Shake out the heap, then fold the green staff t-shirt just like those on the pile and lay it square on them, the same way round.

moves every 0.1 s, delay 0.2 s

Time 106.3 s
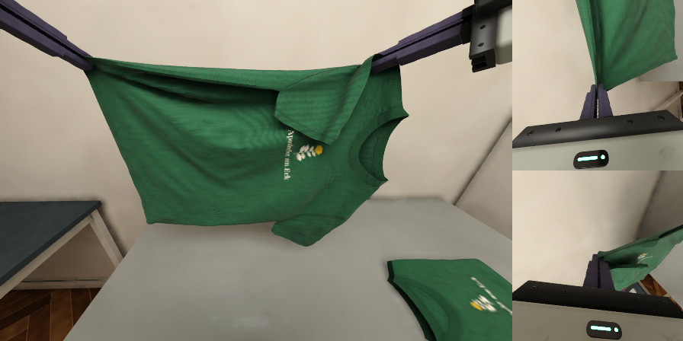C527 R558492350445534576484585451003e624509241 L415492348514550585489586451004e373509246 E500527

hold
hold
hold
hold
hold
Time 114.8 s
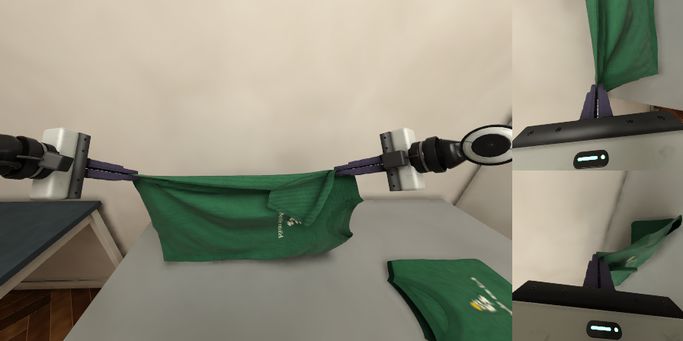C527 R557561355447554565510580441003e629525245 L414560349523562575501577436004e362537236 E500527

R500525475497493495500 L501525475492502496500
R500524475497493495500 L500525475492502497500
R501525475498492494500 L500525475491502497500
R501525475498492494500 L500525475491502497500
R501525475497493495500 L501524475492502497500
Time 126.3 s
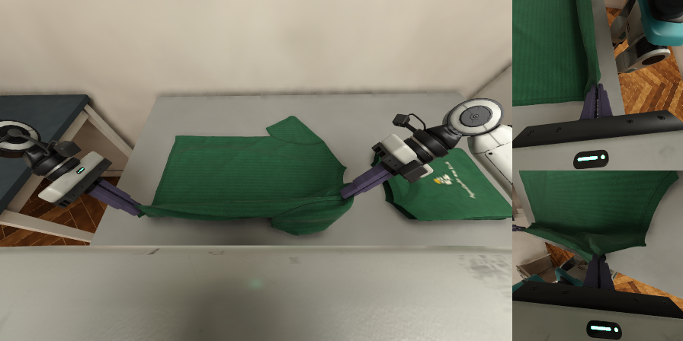C558 R558609296444580477583554486003e623571243 L416617289550583473502469405004e361534240 E500558

R499513514494500500500e492502519 L499507509495501502500
R500513514495501500500e494499517 L499507508494501503500
R501512514495501499500e493500517 L500507508494501503500
R500513514495500499500e492499519 L500507508495501503500e509499524
R500513515495500500500e490499519 L499507508495501503500
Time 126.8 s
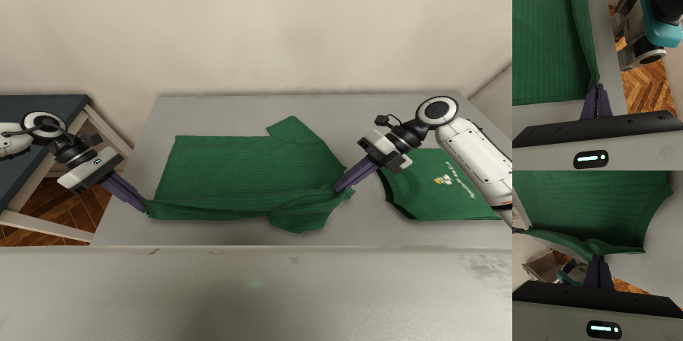C558 R558616304445577469583552480003e618573254 L416621293545581463501458409004e365535253 E500558

R500512514495500500500 L499507509495501502500
R499512513495500499500 L500509507494501502500
R499512513495500499500e489497518 L500509507494501502500
R499512514495501500500e490495519 L500508507495502502500
R500512514495501500500 L500508507495502502500
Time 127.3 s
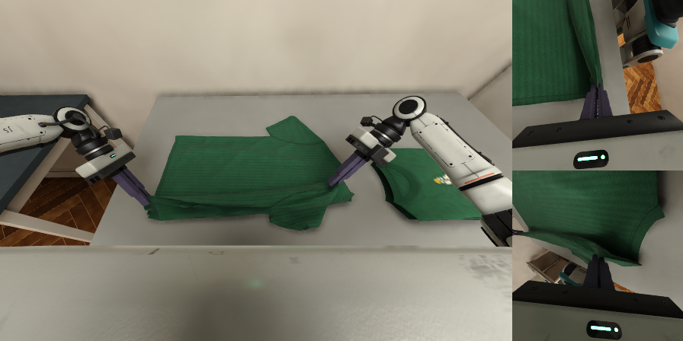C558 R558623311445573460583549475003e611573265 L415626298541579454501449414004e371536265 E500558

R500512513496500499500 L500509507495501502500
R500508510497500499500 L500506505
L500502502499500501500
L500500500
R500500500 L500500500
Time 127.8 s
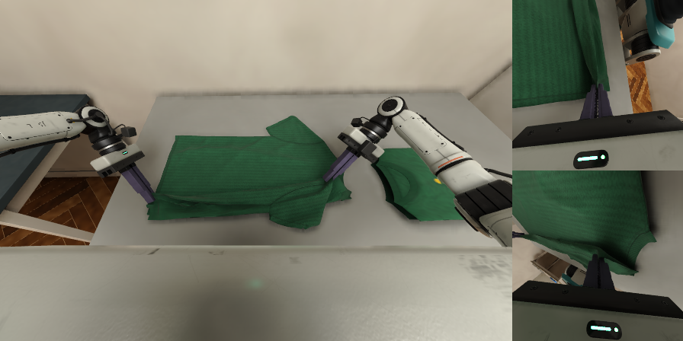C558 R557627317445570455583547471003e604572273 L415629300538576448501443418004e376539273 E500558

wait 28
R500500500500500500527
hold
hold
hold
hold
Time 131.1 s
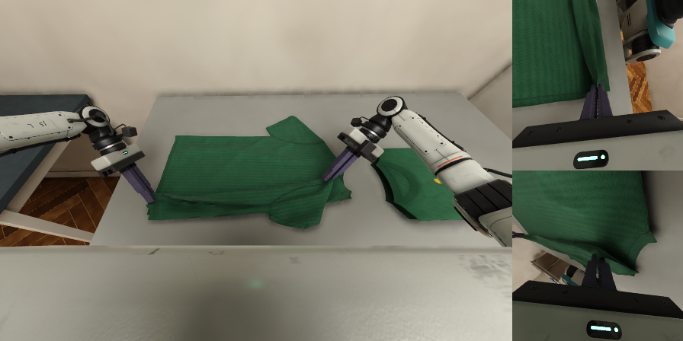C558 R557627317445571456583547471028e604572273 L415629301538576448501443418004e376539273 E500558

hold
R502498501
R507487506e504488505
R513476510e508477510
R516471512e507475511 L500501500
R514474510501499500510e505479509
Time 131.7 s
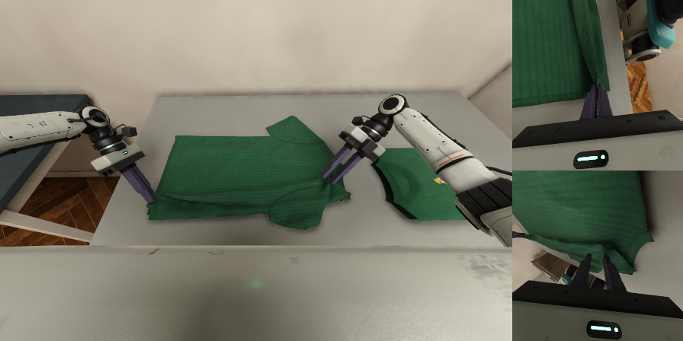C558 R560623319445571456583547471030e606567275 L415629301538576448501443418004e376539273 E500558

R506484502506495500500
R499493493511491500500
R495496489513489500500
R495497489512489500500
R495497490512489501500
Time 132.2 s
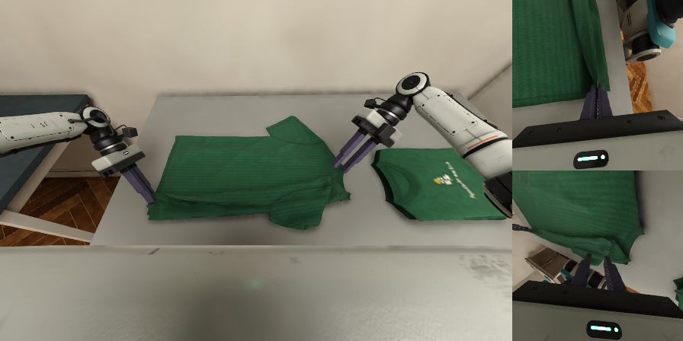C558 R563614320449576459586549485040e612562273 L415629301538576448501443418004e376539273 E500558

R495497490513489501500
R495496490513489501500
R495496490512489501500
R495496491512490500500
R495496491513490500500
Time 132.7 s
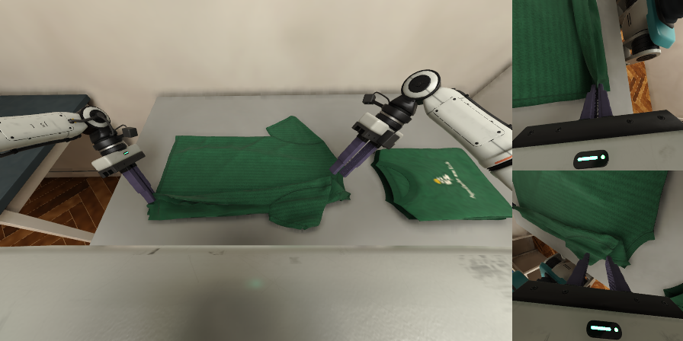C558 R560612314456584469585550516040e618561265 L415629301538576448501443418004e376539273 E500558

R495496490513489501500
R495496490512489501500
R494496491512489501500
R494496491513489501500
R494496491513489500500
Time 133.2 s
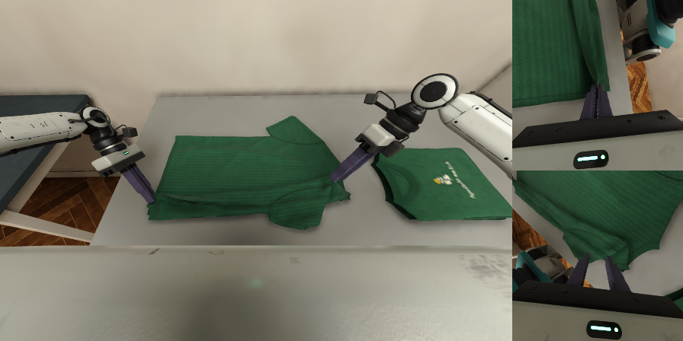C558 R557610309461590482579543544040e624558257 L415629301538576448501443418004e376539273 E500558

R494495491512489500500
R494495491512489501500
R494496490512489501510
R493501488509487499500
R492505486506485497500
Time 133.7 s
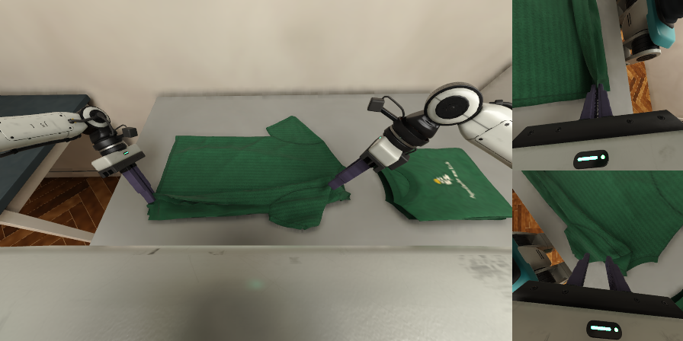C558 R554608304463593497566529569040e629554249 L415629301538576448501443418004e376539273 E500558

R491507486505484497500
R491507486505484497500
R491506485504484497500
R491506485504484496500
R491506486505483496500
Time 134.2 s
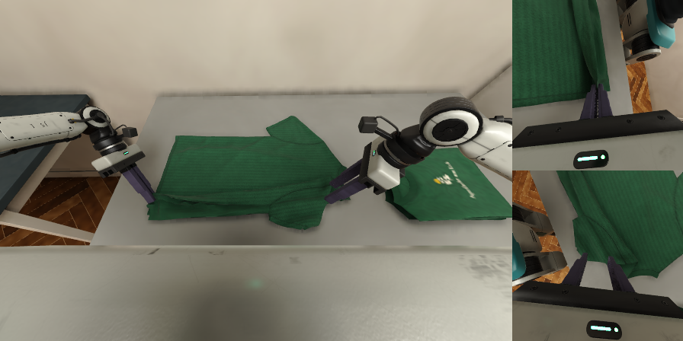C558 R549610296468595498544516588050e628556250 L415629301538576448501443418004e376539273 E500558

R491506487505483497500
R491507486505484497500
R491507485505484497500
R491506486505484497500e494504508
R491505488504486497500
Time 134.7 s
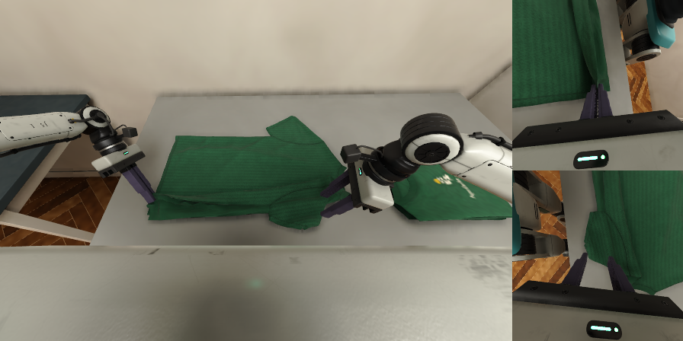C558 R544614288476597498515505599050e625560253 L415629301538576448501443418004e376539273 E500558

R495503493502492498500
hold
hold
R500502500500500500500
R499512498
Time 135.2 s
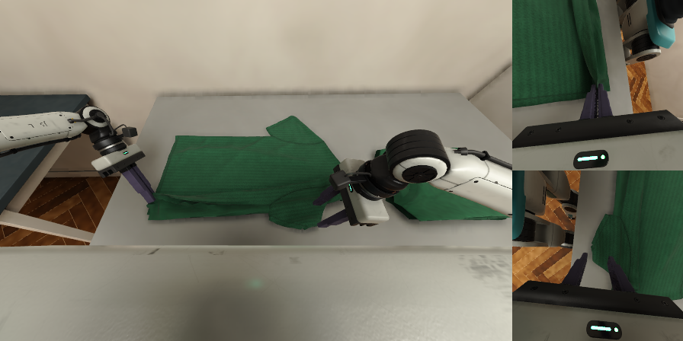C558 R542616284479598499499500600050e624561255 L415629301538576448501443418004e376539273 E500558

R497522496
R496525495
R496525495
R498521497
R500516499
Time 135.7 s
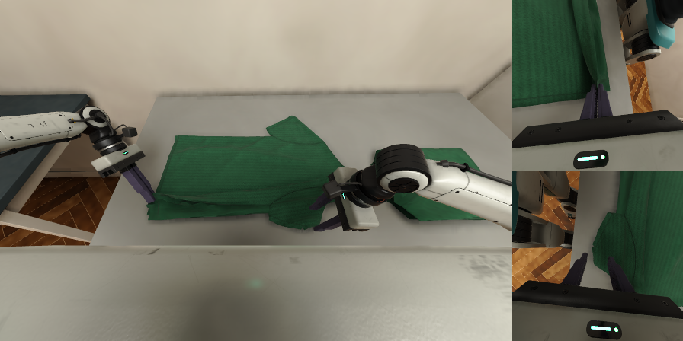C558 R540625283479598499498500600050e623565253 L415629301538576448501443418004e376539273 E500558

R500514500
R500513500
R500508500
R500503500
hold
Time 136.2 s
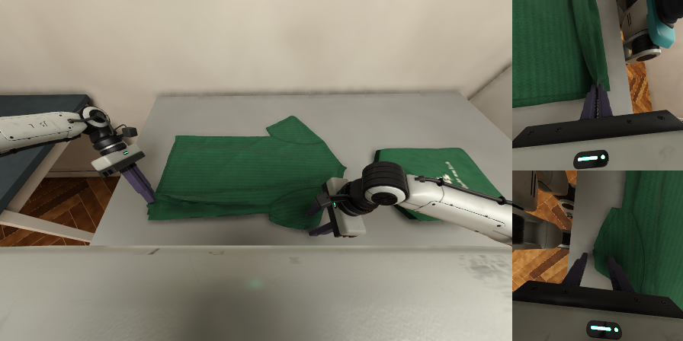C558 R540633282479598499498500600050e622567251 L415629301538576448501443418004e376539273 E500558

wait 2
R500500500
R500501500
R499502500
R499502500
R500502500
R500503500
